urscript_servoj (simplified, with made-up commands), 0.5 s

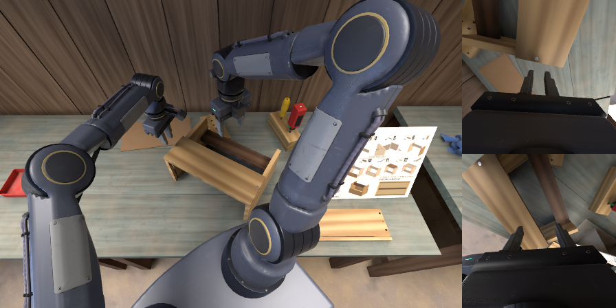R joints 15 10 6 108 -24 61 2, 390 -319 312, -1 0 -100, 0 -100 0, 66. L joints -26 79 30 41 -47 81 -99, 552 -155 217, 0 0 -100, -49 87 0, 22. Torso joints 591. Base. Head -37 56. Camera 31 -41 833, 44 -34 -83, -61 -79 0
right: servoj([0.2635, 0.1742, 0.0963, 1.8910, -0.4187, 1.0585, 0.0395])
right: rq_move(102)
left: servoj([-0.4582, 1.3825, 0.5313, 0.7178, -0.8197, 1.4100, -1.7235])
left: rq_move(205)
set_torso([0.591])
set_base([0.000, 0.000, 0.0000])
set_head([-0.6544, 0.9769])

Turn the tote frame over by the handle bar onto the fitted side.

right: servoj([0.2598, 0.1794, 0.0982, 1.8874, -0.4200, 1.0603, 0.0455])
left: servoj([-0.4553, 1.3839, 0.5311, 0.7148, -0.8197, 1.4107, -1.7282])
set_base([-0.066, -0.112, -0.0956])
set_head([-0.6534, 0.9769])
